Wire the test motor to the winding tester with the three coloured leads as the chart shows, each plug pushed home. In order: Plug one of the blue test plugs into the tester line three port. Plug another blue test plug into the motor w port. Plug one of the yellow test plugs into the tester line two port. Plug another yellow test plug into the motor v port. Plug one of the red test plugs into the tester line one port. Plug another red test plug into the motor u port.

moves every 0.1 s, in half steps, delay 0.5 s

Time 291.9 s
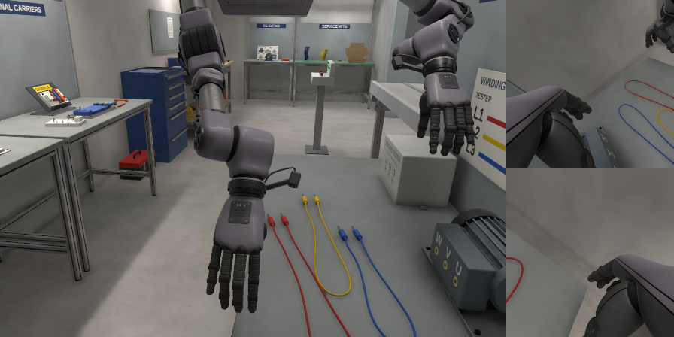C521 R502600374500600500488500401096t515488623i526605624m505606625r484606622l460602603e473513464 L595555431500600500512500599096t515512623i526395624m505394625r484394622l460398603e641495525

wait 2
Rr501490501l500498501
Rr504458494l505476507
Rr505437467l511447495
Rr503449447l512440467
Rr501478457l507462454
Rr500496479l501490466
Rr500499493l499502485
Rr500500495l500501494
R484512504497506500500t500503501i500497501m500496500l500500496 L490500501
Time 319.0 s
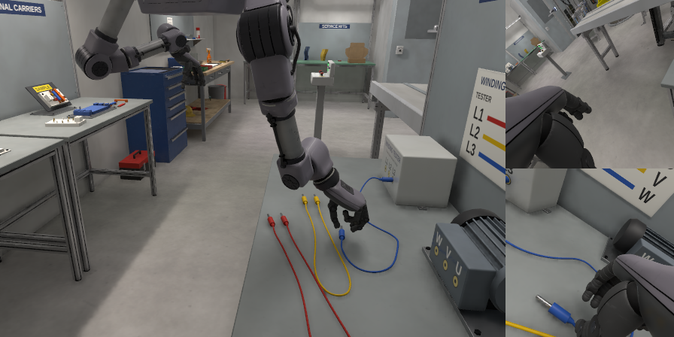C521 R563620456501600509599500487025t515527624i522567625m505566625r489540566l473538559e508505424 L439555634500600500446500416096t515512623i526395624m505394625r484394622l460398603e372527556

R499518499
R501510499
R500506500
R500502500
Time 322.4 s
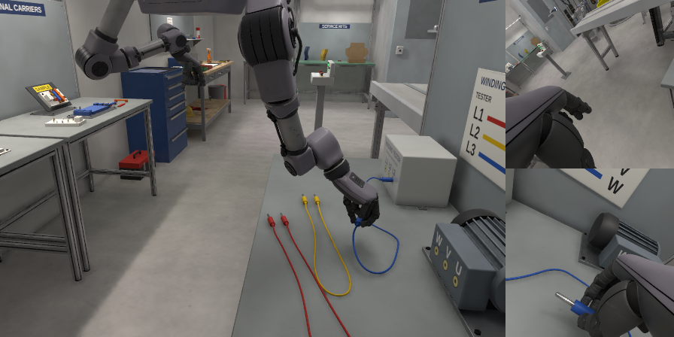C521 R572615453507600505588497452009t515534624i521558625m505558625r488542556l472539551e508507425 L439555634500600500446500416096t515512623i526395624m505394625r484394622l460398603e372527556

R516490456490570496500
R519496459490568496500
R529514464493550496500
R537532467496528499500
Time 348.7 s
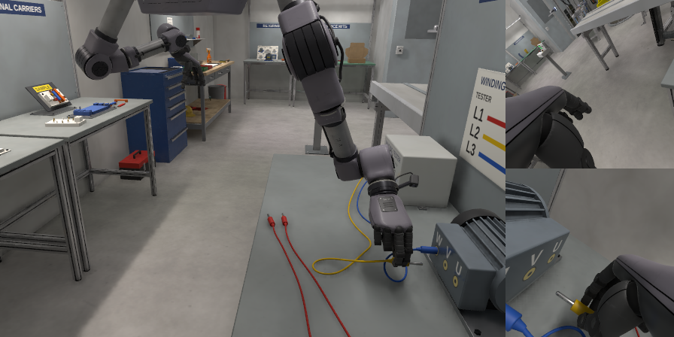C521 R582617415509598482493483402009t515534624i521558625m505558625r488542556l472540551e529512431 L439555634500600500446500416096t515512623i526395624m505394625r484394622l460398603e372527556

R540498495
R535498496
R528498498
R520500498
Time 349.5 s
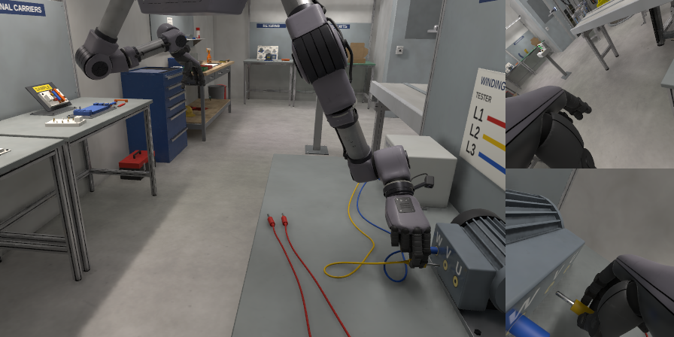C521 R592617413508598482494482402009t515534624i521558625m505558625r488542556l472540551e535514435 L439555634500600500446500416096t515512623i526395624m505394625r484394622l460398603e372527556

hold
R507500499
R513498499
R516498499t505536482m500482490
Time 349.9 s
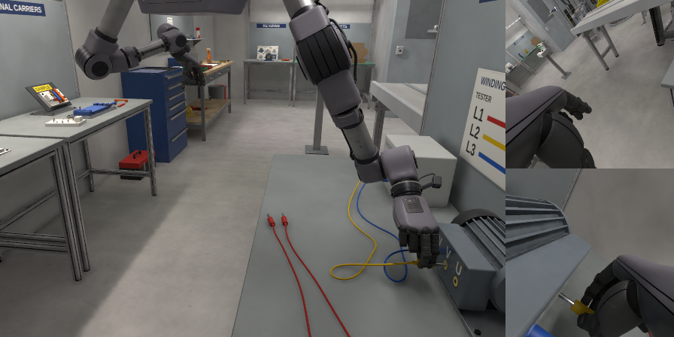C521 R595617413508598482494482402009t515534624i521558625m505558625r488542556l472540551e537515436 L439555634500600500446500416096t515512623i526395624m505394625r484394622l460398603e372527556

R516498499
R520498500
R521496502
R521496502
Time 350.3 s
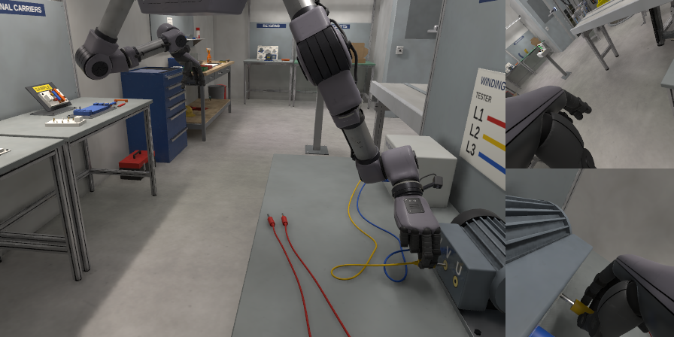C521 R596617413509598482494482402009t515534624i521558625m505558625r488542556l472540551e537515436 L439555634500600500446500416096t515512623i526395624m505394625r484394622l460398603e372527556

R521496502
R527496502
R530496502
R532496502t507537481i498481492m500483490
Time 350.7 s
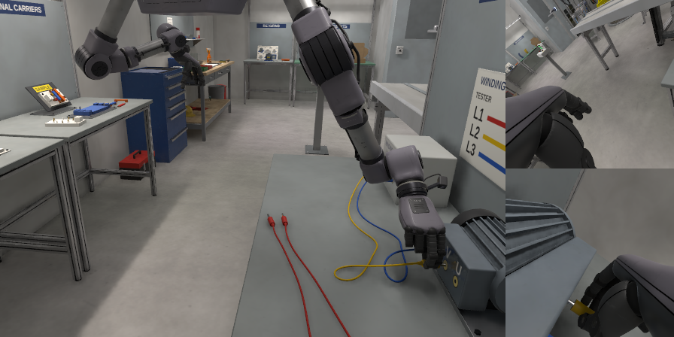C521 R598617412508598482493482402009t514534624i521558625m505558625r488542556l472540551e539515438 L439555634500600500446500416096t515512623i526395624m505394625r484394622l460398603e372527556

R537494501
hold
hold
hold
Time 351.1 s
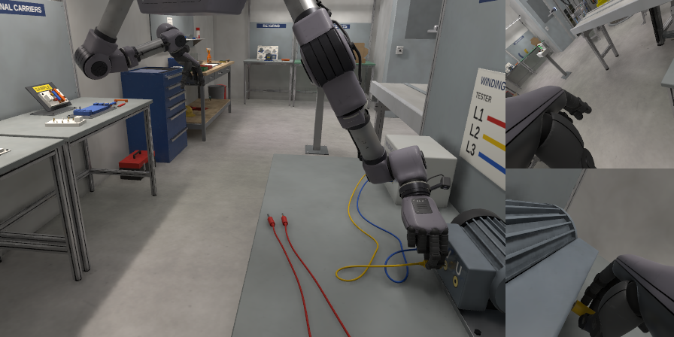C521 R599617412507598481493482402009t513534624i521558625m505558625r488542556l472540551e540516439 L439555634500600500446500416096t515512623i526395624m505394625r484394622l460398603e372527556

R510498502
R503500500
R499502499
R497502500
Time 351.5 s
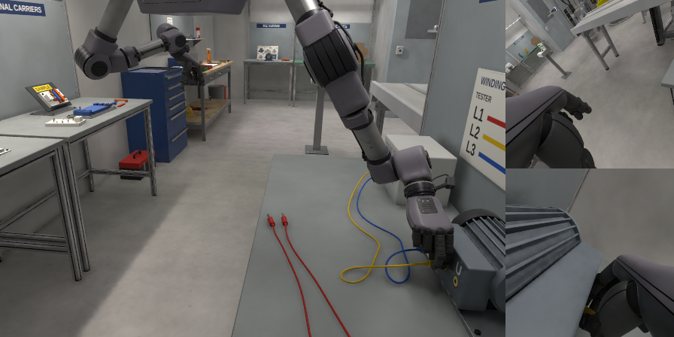C521 R601616412507598481493482402009t513534624i521558625m505558625r488543556l472540551e542516440 L439555634500600500446500416096t515512623i526395624m505394625r484394622l460398603e372527556

R497502500
hold
hold
Rt502520493i499490497m500491496
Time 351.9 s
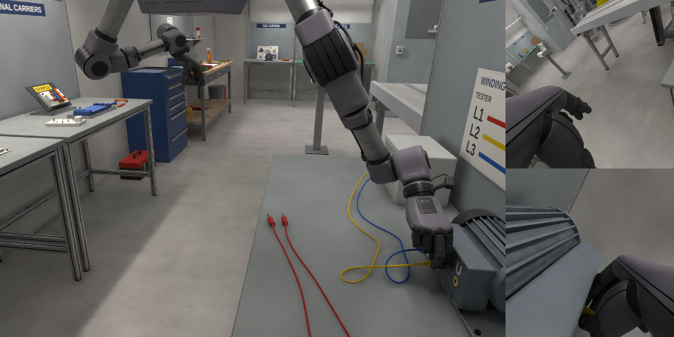C521 R601616412508598481493482402009t513534624i521558625m505558625r488542556l472540551e541516440 L439555634500600500446500416096t515512623i526395624m505394625r484394622l460398603e372527556

Rt499500500i500499500m500499500
R500502500t500499500i500501500m500501500
hold
Rt500501499i500501499m500501499
R500498500t500500499i500501500m500501500
R497488503t500496500i500505500m500505500
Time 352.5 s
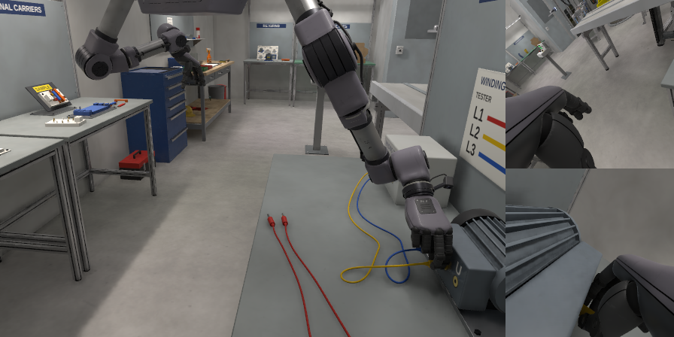C521 R601617412509598481494482402009t514534624i521558625m505558625r488542556l472540551e541516439 L439555634500600500446500416096t515512623i526395624m505394625r484394622l460398603e372527556

R491476505t501494500i501507500m500507500r500498505l500499504
R484462510t501496500i500505500r500498506l501497505
R474456516500498500500t501498500m500503500r500498507l501498506
R451468533501482501500r500499505l500499504
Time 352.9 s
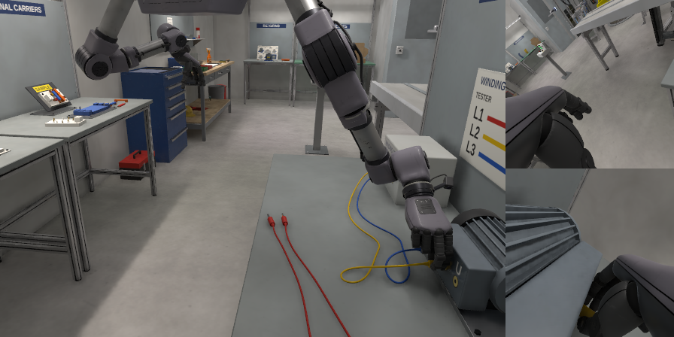C521 R601617412509598482494482402014t514531624i522560625m505560625r488542556l472540551e541516439 L439555634500600500446500416096t515512623i526395624m505394625r484394622l460398603e372527556

R428484550504466504500l500500503
R415498559503456506500t500501500r500500502l500500502
R414504563504452504500
R410508568506448506500
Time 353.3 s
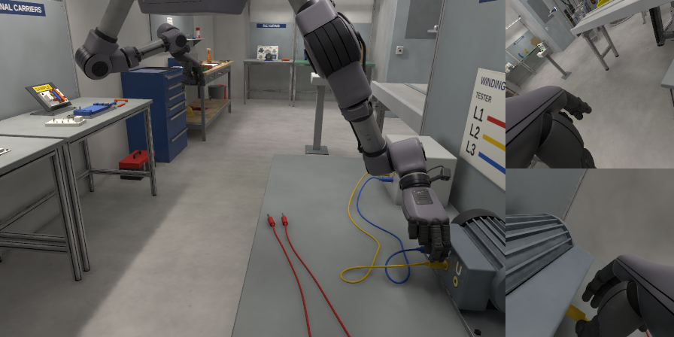C521 R598611414509598481494482402025t515527624i522567625m505567625r489540561l473538555e541511434 L439555634500600500446500416096t515512623i526395624m505394625r484394622l460398603e372527556

R410508565506448506500
R410506568506448503500
R411506569506450503500
R410506568506448503500
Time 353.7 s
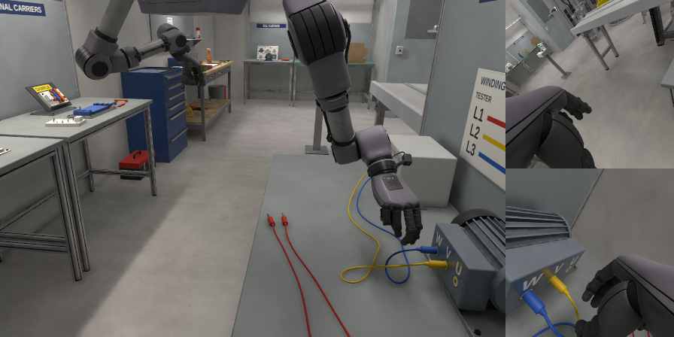C521 R584607424510598485519483403025t515527624i522567625m505567625r489540565l473538559e531504425 L439555634500600500446500416096t515512623i526395624m505394625r484394622l460398603e372527556

R411508566507446504500
R421508556507446504500
R433508551506448506500
R440510544504462504500
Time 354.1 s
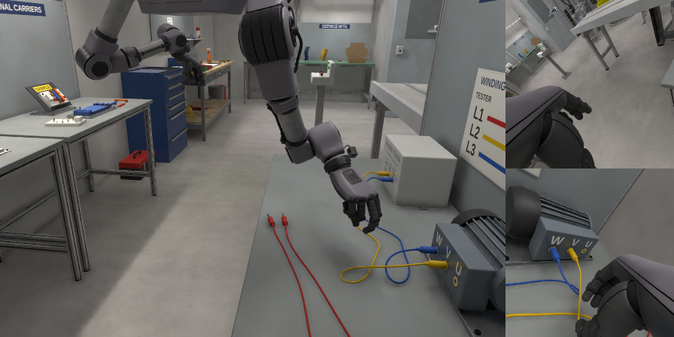C521 R565609438511599492553488416025t515527624i522567625m505567625r489540566l473538559e509506424 L439555634500600500446500416096t515512623i526395624m505394625r484394622l460398603e372527556

R450512537504480501500
R463512528504488501500
R478510518501492501500
R491506508
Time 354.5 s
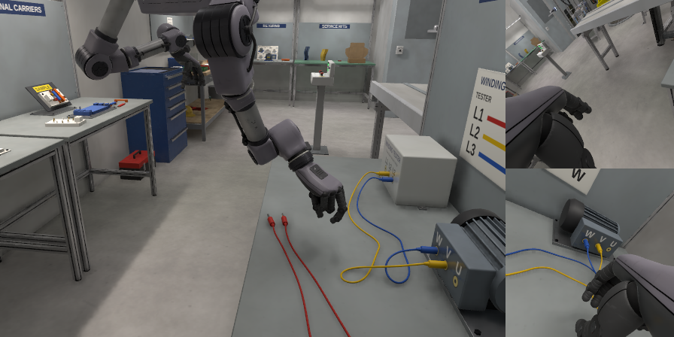C521 R548610452510600500581492442025t515527624i522567625m505567625r489540566l473538559e488504428 L439555634500600500446500416096t515512623i526395624m505394625r484394622l460398603e372527556

R496504504501498501500
hold
hold
B500499500
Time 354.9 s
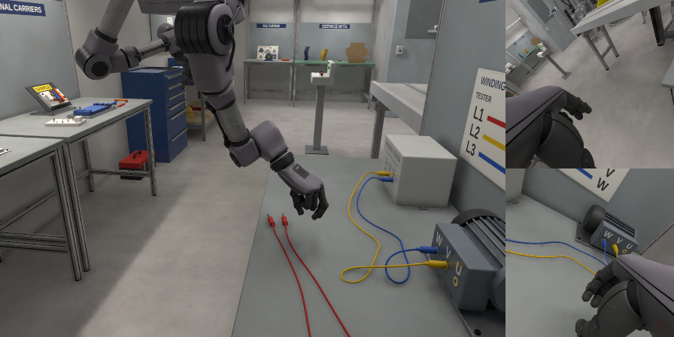C521 R539612459508600502589494454025t515527624i522567625m505567625r489540566l473538559e479503431 L439555634500600500446500416096t515512623i526395624m505394625r484394622l460398603e372527556

B502491504
B506477510
B509466515
B509465515
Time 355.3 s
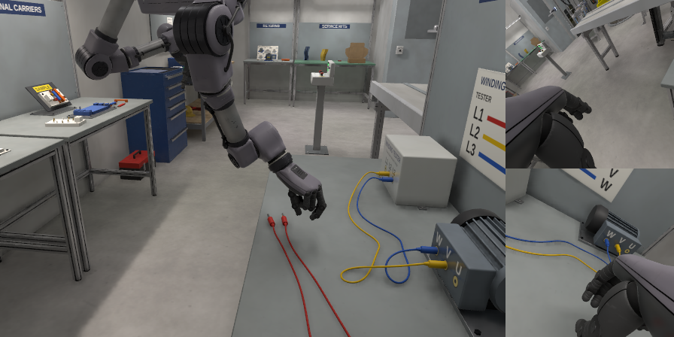C521 R538613459507600503589495456025t515527624i522567625m505567625r489540566l473538559e479503432 L439555634500600500446500416096t515512623i526395624m505394625r484394622l460398603e372527556

B506476511
hold
hold
hold
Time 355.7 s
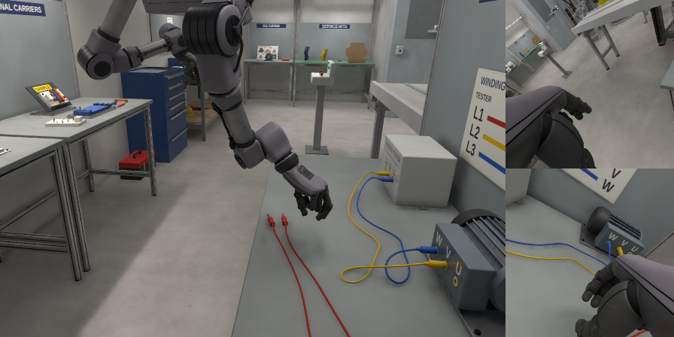C521 R542613459507600503590495457025t515527624i522567625m505567625r489540566l473538559e484503430 L441555633500600500447500415096t515512623i526395624m505394625r484394622l460398603e375527554

hold
hold
hold
R483504511501490501500
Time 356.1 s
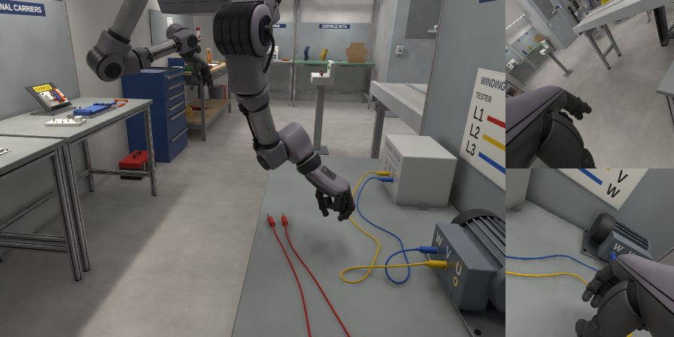C521 R555613458507600503591495460025t515527624i522567625m505567625r489540566l473538559e497503428 L449555628500600500450500414096t515512623i526395624m505394625r484394622l460398603e385527547

R463510525501480501500
R443516536503470503500
R431520547504464504500
R423522549504458504500
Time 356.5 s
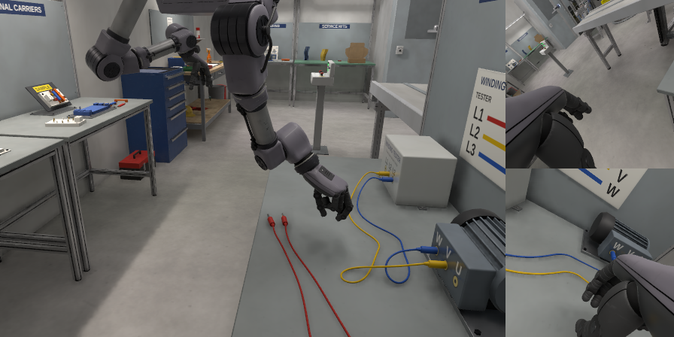C521 R554613458507600503591495460025t515527624i522567625m505567625r489540566l473538559e496503428 L448555629500600500450500414096t515512623i526395624m505394625r484394622l460398603e384527548

R426520550504460504500
R438516540504466504500
R453514532504474504500
R470510521503482503500
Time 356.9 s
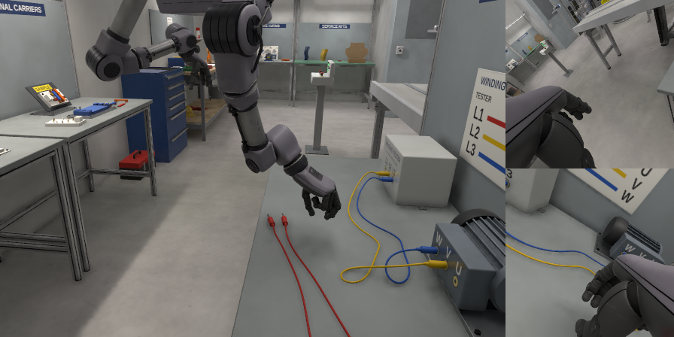C521 R545615464505600505597496475025t515527624i522567625m505567625r489540566l473538559e493503430 L448555629500600500450500414096t515512623i526395624m505394625r484394622l460398603e384527547

R481504512503488503500
R491502505
R499500501
hold
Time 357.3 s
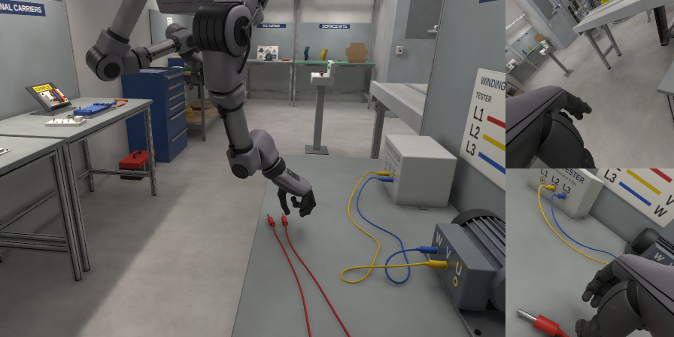C521 R531619474501600508600499501025t515527624i522567625m505567625r489540566l473538559e488503433 L448555629500600500450500414096t515512623i526395624m505394625r484394622l460398603e384527547

hold
R500510511
R497520523501502499500
R497530525
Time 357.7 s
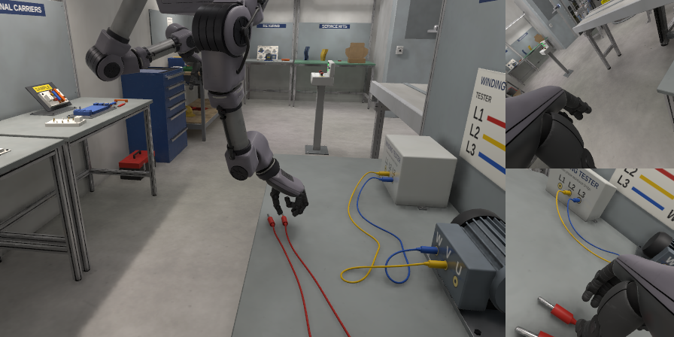C521 R527620476499600509600500508025t515527624i522567625m505567625r489540566l473538559e487503433 L448555629500600500450500414096t515512623i526395624m505394625r484394622l460398603e384527548

R497536517
R500532508
R500526506
R500518500
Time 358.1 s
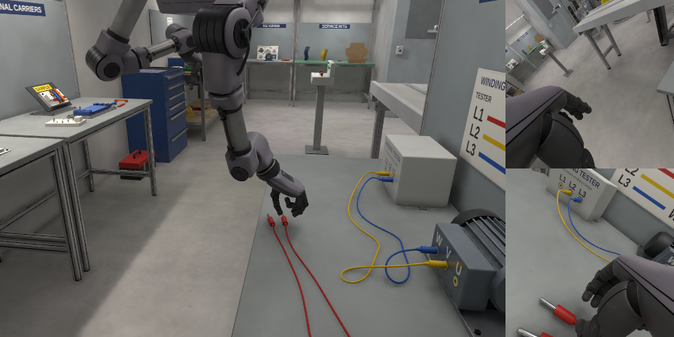C521 R527621478499600510600500508025t515527624i522567625m505567625r489540566l473538559e487504434 L448555628500600500450500414096t515512623i526395624m505394625r484394622l460398603e384527548

R500512500
hold
Rt500500501m500500501
Rm500501501
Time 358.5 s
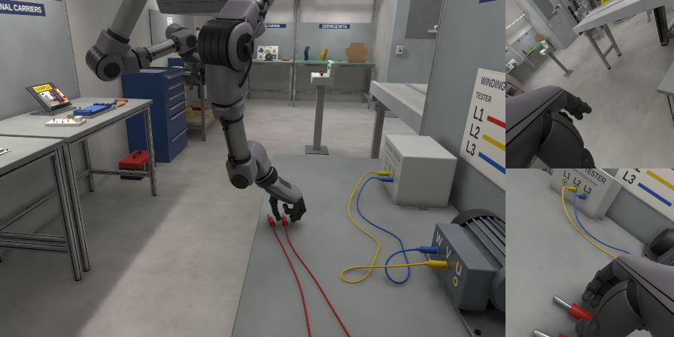C521 R527628481500600510600499508025t515527624i522567625m505567625r489540566l473538559e489510438 L448555629500600500450500414096t515512623i526395624m505394625r484394622l460398603e384527547

Rt501505499i500497499m500499500r500500499
R499502499t501513497i499493499m500495499r500500497l500500498
Rt502524492i499487497m500489496
Rt504532485i499483494m500484493r500500497l500500497
R500500497t504530484i499483493m500485493r500500497
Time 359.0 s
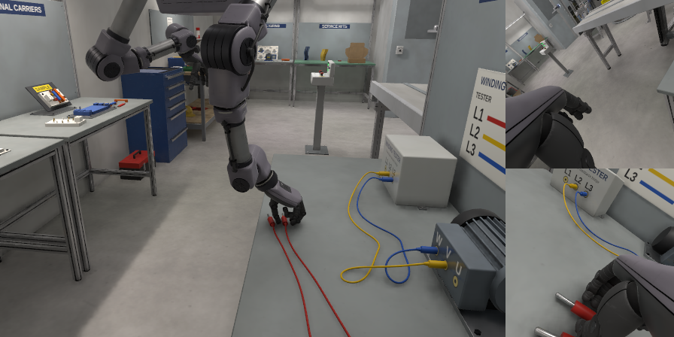C521 R527630481500600510600499508024t515527624i522567625m505566625r489540566l473538559e490512439 L448555628500600500450500414096t515512623i526395624m505394625r484394622l460398603e384527547

Rt504530485i498481493m500484493l500500498
Rr500500497l500500498
Rr500501497l500500498
Rl500501498
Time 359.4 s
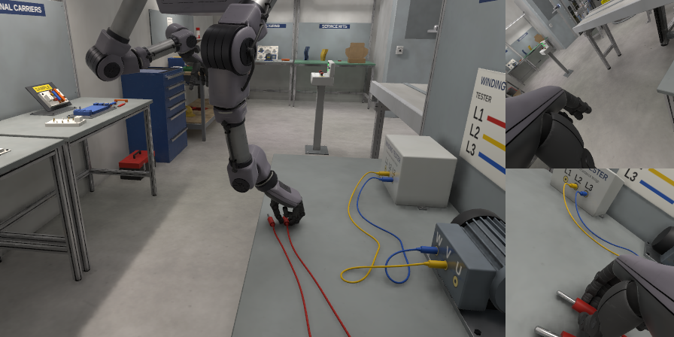C521 R527630481500600510600499508011t515536622i522562625m505562624r489540563l473538557e490512439 L448555629500600500450500414096t515512623i526395624m505394625r484394622l460398603e384527548

hold
Rt505530484r500501498l500501498
hold
hold
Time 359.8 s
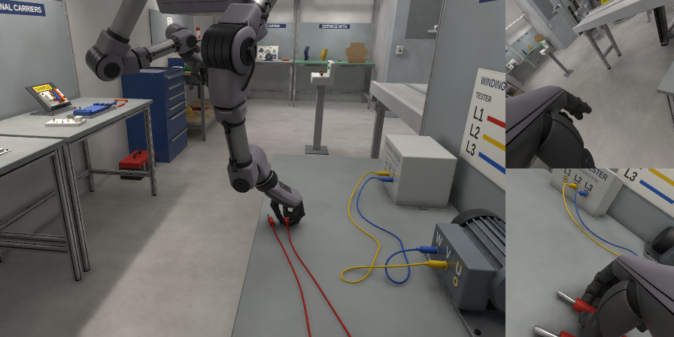C521 R527630481500600510600499508009t515537622i522561625m505562624r489540560l473538555e490512439 L448555629500600500450500414096t515512623i526395624m505394625r484394622l460398603e384527548

R508480503500504500500i498481492m500484492r500501499l500501499
R521458507500508500500
R544438516501514501500
R567432524503520500500
R589450531503530500500
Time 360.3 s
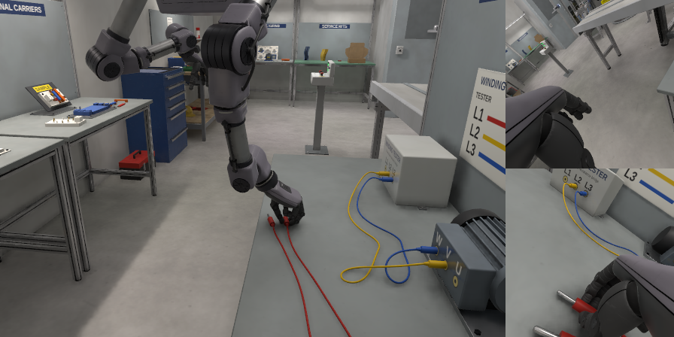C521 R527630480500600510600499508009t515537622i522561625m505561624r488542557l473539552e490512439 L448555629500600500450500414096t515512623i526395624m505394625r484394622l460398603e384527548

R600474537504540501500
R607486550506546503500
R602492554503546503500
R601492567501550504500
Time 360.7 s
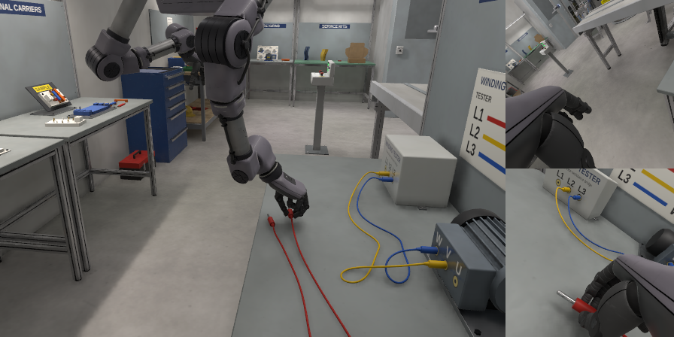C521 R530624481500600510600500504009t515537622i522561625m505561624r488543556l472540551e487508437 L448555629500600500450500414096t515512623i526395624m505394625r484394622l460398603e384527548

R592492575501554504500
R589492587504556504500
R585492591504558504500
R579490593504558504500
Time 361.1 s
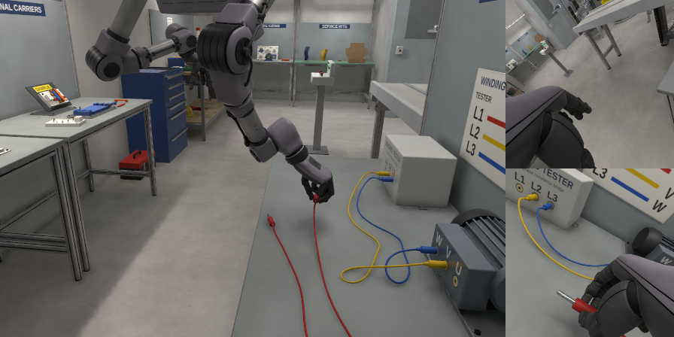C521 R551615490501599514597503476009t516537622i522561625m505561624r488543556l472540551e489513442 L448555629500600500450500414096t515512623i526395624m505394625r484394622l460398603e384527548

R572490598503556503500
R564490604503556506500
R557488609503558506500
R546488614504556504500
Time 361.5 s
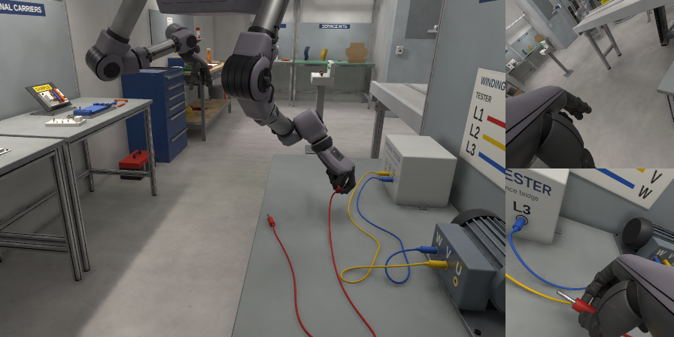C521 R569614503502599516584507446009t516537622i522561625m505561624r488543556l472540551e501529456 L448555628500600500450500414096t515512623i526395624m505394625r484394622l460398603e384527547

R535490617504554504500
R522496615504552504500
R521502608504550504500
R527518580504538504500t504529485i498480491
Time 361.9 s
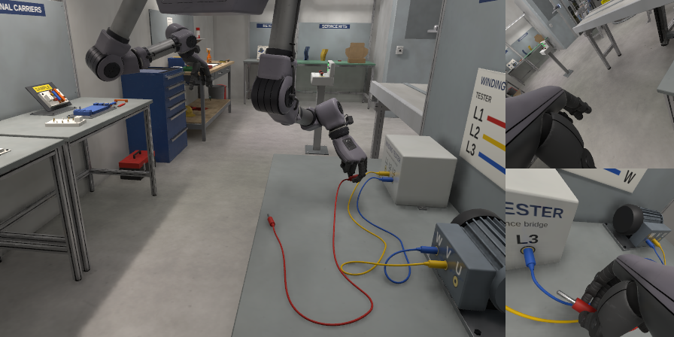C521 R586612525506598519551513415009t516537622i522561625m505561624r488543556l472540551e517540479 L448555628500600500450500414096t515512623i526395624m505394625r484394622l460398603e384528547

R534530547503522503500
R529530519501512501500
R518518507500506500500
R507510502
